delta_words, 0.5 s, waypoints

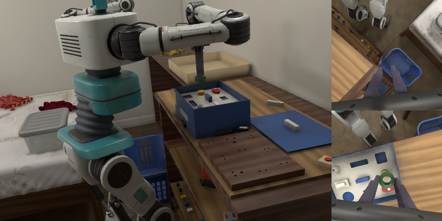R 111 334 1278, 0 100 1, 17 -1 98, 45. L -193 295 1638, 0 100 0, -90 0 43, 25. Base. Camera 510, -4 35 94, 99 10 0

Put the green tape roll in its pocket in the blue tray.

R right 86 down 11 near 144 tipnear 1 close 10 L right 0 tipaway 0 B500500500
